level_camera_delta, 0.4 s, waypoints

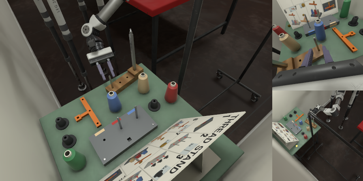R -158 520 496, 35 53 -77, -91 0 -41, 32. Base. Camera 1379, -5 79 62, 100 7 0

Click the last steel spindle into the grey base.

R515514466 B500500500
